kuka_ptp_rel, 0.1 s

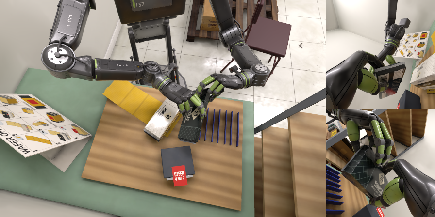R joints 81 24 -111 108 -24 -56 93, 540 63 193, 73 25 -64, 42 57 71, 74, tips 15 3 125, 24 92 126, 7 92 125, -10 43 56, -22 42 51. L joints 23 25 -6 90 116 -75 -103, 491 114 213, 44 -78 -45, 36 61 -71, 32, tips 16 -23 125, 24 -70 126, 7 -70 126, -10 -41 62, -22 -40 56. Torso joints 448. Base. Camera 737 -72 797, -37 5 -93, 20 98 -2

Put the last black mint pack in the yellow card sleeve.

R: PTP_REL {A1 -0.37, A2 1.46, A3 -0.39, A4 0.90, A5 -0.73, A6 0.32, A7 -0.22}
R: GRIP(59.6)
L: PTP_REL {A1 0.23, A2 0.90, A3 0.83, A4 0.40, A5 0.70, A6 -0.60, A7 0.90}
L: GRIP(31.3)
